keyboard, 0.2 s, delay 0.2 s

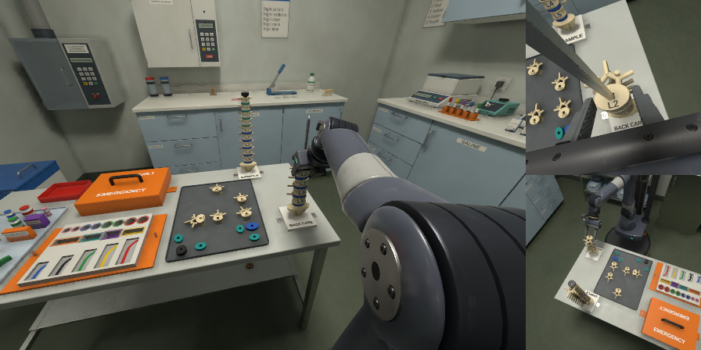R 129 330 549, -14 77 62, 98 0 21, 52. Base. Head -12 32. Camera 540, 0 53 85, 100 0 0

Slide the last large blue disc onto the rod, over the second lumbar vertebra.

> a14 f6 s14 k2 e6 x8
